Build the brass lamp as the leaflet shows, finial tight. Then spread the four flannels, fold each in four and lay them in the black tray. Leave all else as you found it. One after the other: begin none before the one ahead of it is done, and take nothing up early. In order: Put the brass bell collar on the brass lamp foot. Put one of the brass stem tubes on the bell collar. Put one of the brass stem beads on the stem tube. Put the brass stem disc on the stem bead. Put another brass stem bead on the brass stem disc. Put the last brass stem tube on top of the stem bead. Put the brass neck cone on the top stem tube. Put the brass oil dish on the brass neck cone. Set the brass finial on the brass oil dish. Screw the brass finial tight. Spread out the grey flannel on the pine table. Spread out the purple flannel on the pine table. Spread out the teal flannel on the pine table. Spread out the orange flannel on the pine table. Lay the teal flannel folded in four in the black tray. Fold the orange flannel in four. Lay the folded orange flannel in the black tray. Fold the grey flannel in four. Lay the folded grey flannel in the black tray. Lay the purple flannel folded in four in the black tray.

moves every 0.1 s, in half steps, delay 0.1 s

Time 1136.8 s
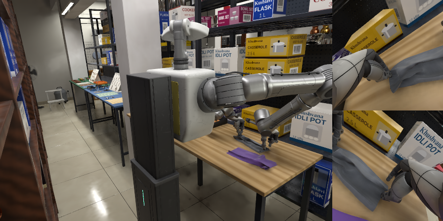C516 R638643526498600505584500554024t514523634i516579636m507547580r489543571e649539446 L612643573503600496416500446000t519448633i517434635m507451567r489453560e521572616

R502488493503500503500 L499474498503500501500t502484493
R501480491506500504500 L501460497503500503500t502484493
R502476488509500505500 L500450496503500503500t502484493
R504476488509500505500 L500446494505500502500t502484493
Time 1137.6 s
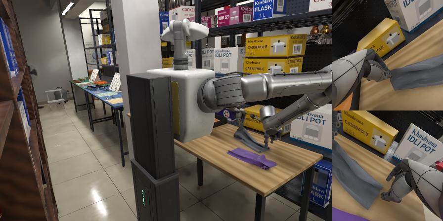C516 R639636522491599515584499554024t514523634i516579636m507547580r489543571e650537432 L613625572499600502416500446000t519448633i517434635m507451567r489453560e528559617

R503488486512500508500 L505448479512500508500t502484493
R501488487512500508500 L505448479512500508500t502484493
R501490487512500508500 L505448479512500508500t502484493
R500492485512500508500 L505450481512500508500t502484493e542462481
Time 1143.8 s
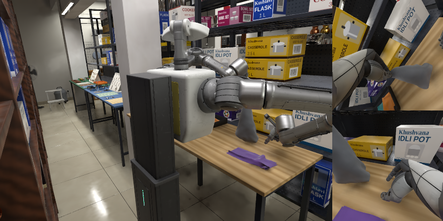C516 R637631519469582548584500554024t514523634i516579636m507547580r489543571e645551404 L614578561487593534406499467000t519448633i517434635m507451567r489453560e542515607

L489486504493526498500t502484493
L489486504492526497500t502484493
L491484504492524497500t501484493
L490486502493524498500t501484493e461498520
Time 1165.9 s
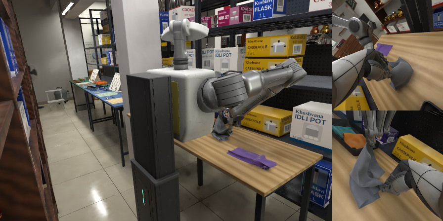C516 R598634569480598509563505577000t517541636i519554635m507549568r489547560e634534483 L587613599507600501492500600000t519447633i517434635m507451567r489453560e501542625

Rt503526490 Lt501485493
Rt503526490 Lt501485493
Rt503526490 Lt501485494
R502494495499500498500t503526490 L500494496500494500500t501485494
R504486490499502498500t503526490 L500490496500486500500t501485494
R507480486499504498500t503526490 L502486493501480502500t501485493
R509474484497504499500t503526490 L503482490501474502500t501485493
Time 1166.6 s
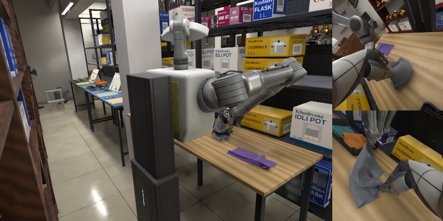C516 R599632568482598509564505576000t517541636i519554635m507549568r489547560e635532482 L587612599506600501485500599000t519447633i517434635m507451567r489453560e499541625

R510472481497504497500t503526490 L504480490501470502500t501485493
R510472481499504496500t503526490e500468494 L503478492501470502500t501485493
R510472481497506499500t503526490 L503478490503470501500t501485494
R512472482497506499500t503526490 L503480490503470501500t501485494
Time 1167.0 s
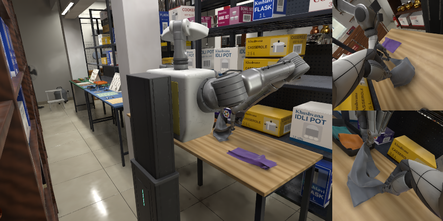C516 R601626565484598508567505574000t517541636i519554635m507549568r489547560e635525480 L588608598504600503464499593000t519447633i517434635m507451567r489453560e495537626

R510472483497504497500t503526490 L503480490501470502500t501485494e491480499
R512472482497504497500t503526490 L503480492501470502500t501485493
R510472481497504497500t503526490 L503480492501470502500t501485493
R510472481499504498500t503526490 L502482488501470502500t501486493
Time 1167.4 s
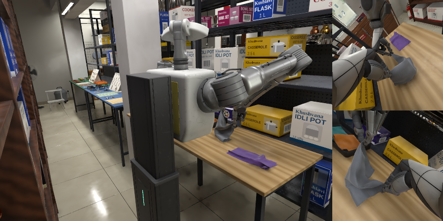C516 R604620561485599507570506572000t517541636i519554635m507549568r489547560e635518478 L589604596501600505443497582000t519447633i517434635m507451567r489453560e492533625

R510472481497504499500t503526490 L502482488501470502500t501485494
R510472481497504499500t503526490e496470491 L502484488499470503500t501485494
R510472483497504499500t503526490e494468491 L502484488499472503500t501485494
R510472483497504499500t503526490e496470489 L502484488501472502500t501486493
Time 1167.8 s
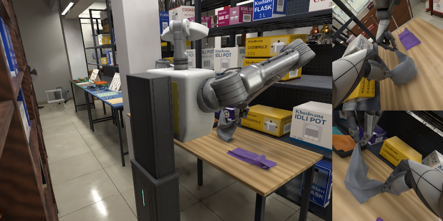C516 R606615558487599506572506569000t517541636i519554635m507549568r489547560e635512475 L589601595498600504426495567000t519447633i517434635m507451567r489453560e489530625

R510472481498504501500t503526490e497472486 L502486488501470502500t501486493
R510472481496504501500t503526490e497472486 L502486488498470501500t501486493
R510472481496504500500t503526490e497472486 L502484488498470501500t501485494
R510472481497504499500t503526490e497474486 L500486489499470503500t501485494
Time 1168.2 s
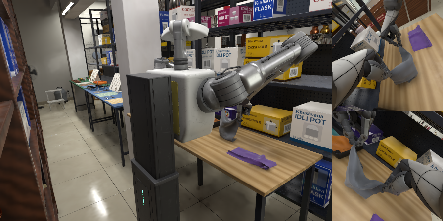C516 R608609554486599504574508567000t517541636i519554635m507549568r489547560e634505471 L590598593495600503413495549000t519447633i517434635m507451567r489453560e487528625

R510470481498504501500t503526490e494472485 L502484488501470502500t501485494
R510472481498504501500t503526490 L502484488501470502500t501486494
R510472481497504499500t503526490 L501486487499470503500t501486494
R510472481496504500500t503526490 L502486488499470503500t501486494
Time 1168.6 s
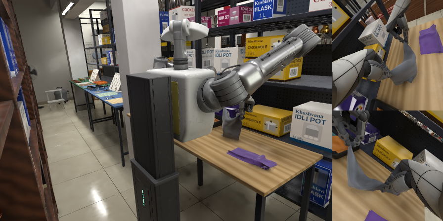C516 R611603551487599503576508564000t517541636i519554635m507549568r489547560e633499467 L590595591493600501404493528000t519447633i517434635m507451567r489453560e487527625

R510472483496504501500t503526490 L500486489499470503500t501486494
R510472483498504501500t503526490 L499488487499470503500t501486494
R510472481497504499500t503526490 L501488487499470503500t501486494
R512472480496506500500t503526490 L501488487499470503500t501486494e517496500
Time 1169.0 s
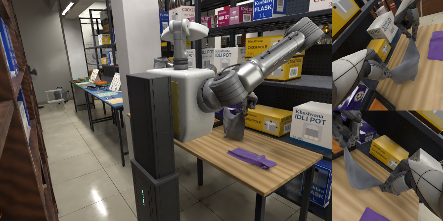C516 R613597547486599501578510562000t517541636i519554635m507549568r489547560e632494463 L590593589491600498401491506000t519447633i517434635m507451567r489453560e488528625

R512472480t503526490 L500490485499470503500t501486494
R512474480496504501500t503526490 L500490485499470503500t501486494
R514474481496506501500t503526490 L500488485499470503500t501486494
R514474481496504501500t503526490e489476483 L501488487497470503500t501486494
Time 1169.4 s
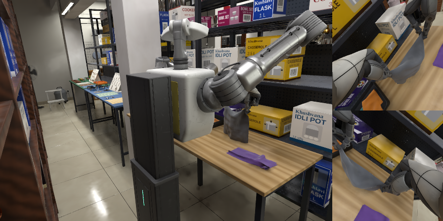C516 R616591543486599499580512559000t517541636i519554635m507549568r489547560e631488458 L591591586490599494402489483000t519447633i517434635m507451567r489453560e492527625

R513474480496504501500t503526490e489476483 L501488487497472503500t501486494
R514474481498504501500t503526490e491480482 L499490486499472503500t501486494
R514474481498504501500t503526490 L499488486499470503500t501486494
R514474481496504500500t503526490 L501488487499470503500t501486494
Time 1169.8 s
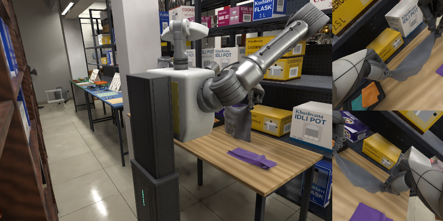C516 R619586540485599498582514556000t517541636i519554635m507549568r489547560e629483453 L591589583490599490409487461000t519446633i517434635m507451567r489453560e496527625

R511478485496504500500t503526490 L502492488499476503500t501486494
R506484489t503526490 L499494492499484503500t501486494
R503492492498502501500t503526490 L498496494501492502500t501486494
Rt503526490 Lt501486494
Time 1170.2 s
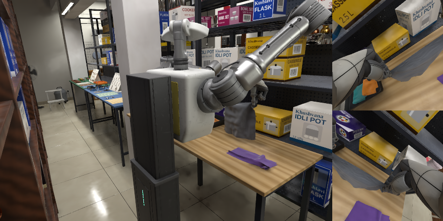C516 R621582537484599496583515554000t517541636i519553635m507549568r489547560e627480451 L591587582490599487416484447000t519446633i517434635m507451567r489453560e500526624

Rt503526490 Lt501486494
Rt503526490 L499498498500500500500t501486494
Rt503526490 Lt501486494
Rt503526490 Lt501486494
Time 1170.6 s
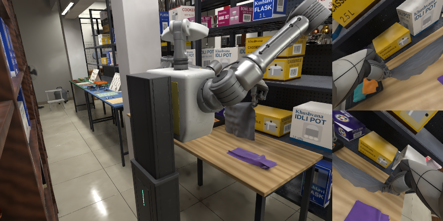C516 R622582537484599495583516553000t517541636i519553635m507549568r489547560e627480451 L591587582490599487417484447000t519446633i517434635m507451567r489453560e500526624

Rt503526490 Lt501486494
Rt503526490 Lt501486494
Rt503526490 Lt501486494
Rt503526490 Lt501486494
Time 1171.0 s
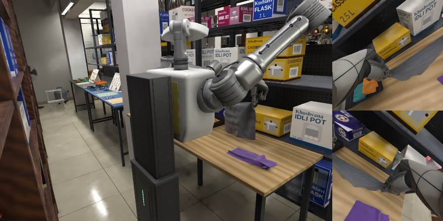C516 R622582537484599495583516553000t517541636i519553635m507549568r489547560e627480451 L591587582490599487417484447000t519446633i517434635m507451567r489453560e500526624

Rt503526490 Lt501486494
R499498496502500499500t503526490 Lt501486494
Rt503526490 Lt501486494
Rt503526490 Lt501486494
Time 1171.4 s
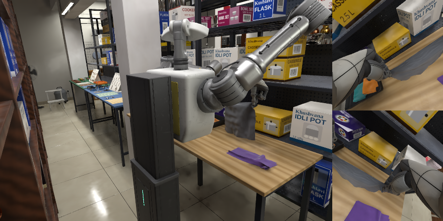C516 R621582537485599496583515553000t517541636i519553635m507549568r489547560e627480451 L591587582490599487417484447000t519446633i517434635m507451567r489453560e500526624

Rt503526490 Lt501486494
Rt503526490 Lt501486494
Rt503526490 Lt501486494
R497498499501500502500t503526490 Lt501486494
R493500503499500503500t503526490 L492498501499500503500t501486494
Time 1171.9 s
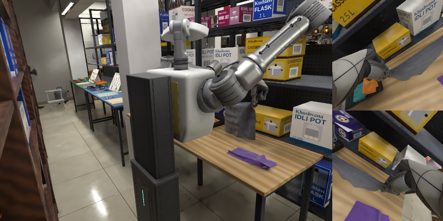C516 R621582537484599496583515553000t517541636i519553635m507549568r489547560e627480451 L591587582490599487417484447000t519446633i517434635m507451567r489453560e500526624

R484502508497500503500t503526490 L484500508497500503500t501486494
R474502515496500506500t503526490 L474502517498500505500t501486494
R467504520497500508500t503526490 L466504522496500506500t501486494
R466504522497500508500t503526490 L464504523494500507500t501486494
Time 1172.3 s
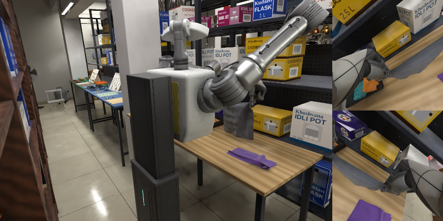C516 R617583540481598494582520553000t517541636i519553635m507549568r489547560e626480456 L587588585487598486417481447000t519446633i517434635m507451567r489453560e494525624

R466506522496500506500t503526490 L466504522495500509500t501486494
R473506519496500506500t503526490e488502539 L472504522497500508500t501486494
R481510518t503526490 L479508519t501486494
R493518516500500500500t503526490 L491516516t501486494
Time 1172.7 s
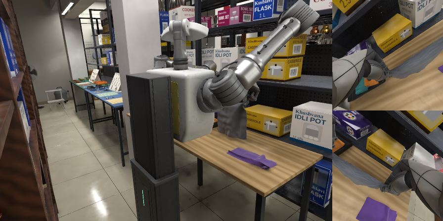C516 R611584545476597490581525552000t517541636i519553635m507549568r489547560e623481464 L580589590482597482418475448000t519446633i517434635m507451567r489453560e486524624

R507524512503500497500t503526490 L503524514503500497500t501486494
R517528510504500494500t503526490 L516526513504500494500t501486494
R521528511506500493500t503526490 L522528513506500493500t501486494e516518502
R524526512506500493500t503526490 L524528512504500494500t501486494
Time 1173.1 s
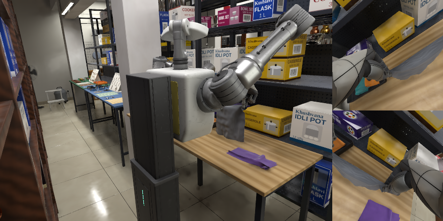C516 R613590549479597492582522553000t517541636i519553635m507549568r489547560e625486467 L582595594484597484418478448000t519446633i517434635m507451567r489453560e487528625

R525524514504500494500t503526490 L527524513504498494500t501486494
R526524516502500495500t503526490 L526522516504498494500t501486494
R527524515503500497500t503526490e508526516 L526524516504500494500t501486494
R527524513505500496500t503526490e510526513 L526524516t501486494
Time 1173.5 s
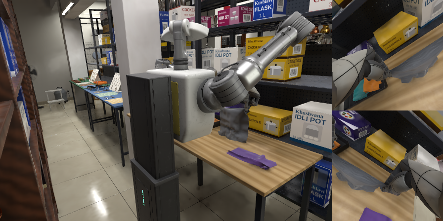C516 R619596553483598494583518553000t517541636i519553635m507549568r489547560e627491471 L588601598488598486417482447000t519446633i517434635m507451567r489453560e491532625

R527524513505502496500t503526490e510528515 L527522515502500495500t501486494
R527524513504502494500t503526490 L527524513504500494500t501486494
R527524513504500494500t503526490 L525526514504500494500t501486494
R525524514504500494500t503526490 L525524514504500494500t501486494
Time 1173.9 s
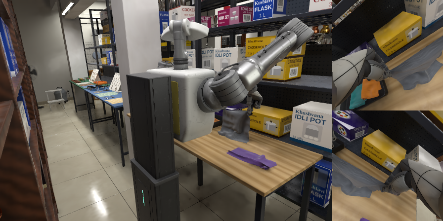C516 R625602557486599497584514553000t517541636i519553635m507549568r489547560e629497473 L594607602491599488416486447000t519446633i517434635m507451567r489453560e495537626

R525526514505500496500t503526490 L525524514504500494500t501486494
R525526514505500496500t503526490 L525526514504500494500t501486494
R527524513504500494500t503526490 L525526514504500494500t501486494
R525524514504500494500t503526490 L525524514504500494500t501486494
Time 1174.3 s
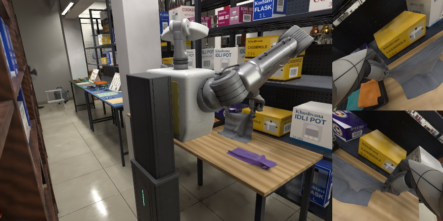C516 R631608561489599499584509554000t517541636i519553635m507549568r489547560e631504475 L600613605495599491416491447000t519446633i517434635m507451567r489453560e498542626

R524526512504500494500t503526490 L525524514504498494500t501486494
R524528512506500493500t503526490e505534513 L524528512504498494500t501486494
R521530511506500493500t503526490 L522530513505500491500t501486494
R520530512506500493500t503526490 L520530512505500491500t501486494
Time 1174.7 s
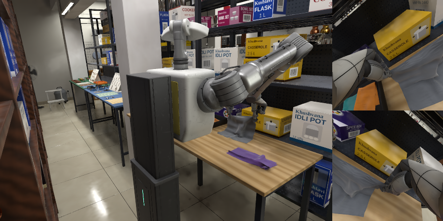C516 R637614564494600502584504554000t517541636i519553635m507549568r489547560e633511478 L606619609499600493416495446000t519446633i517434635m507451567r489453560e501548625

R519530510505500491500t503526490 L519530510505500491500t501486493
R521530509505500491500t503526490 L519530510505500491500t501486493e517526495
R519530510506500493500t503526490 L519530510506500493500t501486494e513528495
R514524507505500496500t503526490 L514522507504500494500t501486494e513526495
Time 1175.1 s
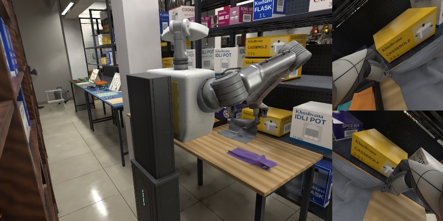C516 R641621567499600505584498554000t517541636i519553635m507549568r489547560e634519480 L611626612505600497416502446000t519447633i517434635m507451567r489453560e503554624

R510516503503500497500t503526490 L510516503502500495500t501485494
R504506499503500497500t503526490 L503506501t501486494
R501500497t503526490 L499500498t501486494
Rt503526490 Lt501486494
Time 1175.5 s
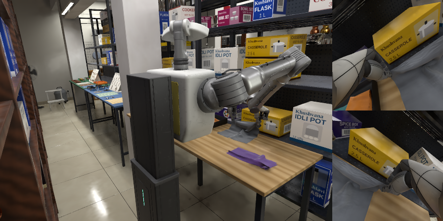C516 R643625569502600507584495554000t517541636i519553635m507549568r489547560e635522480 L613630613507600498416505446000t519447633i517434635m507451567r489453560e504557624

Rt503526490 Lt501486494
Rt503526490 Lt501486494
Rt503526490 Lt501486494
Rt503526490 Lt501486494
R499496496t503526490 L499496496t501486494
R495490493499500503500t503526490 L494490496501500502500t501486494
R491482493t503526490 L490482496499500503500t501486494
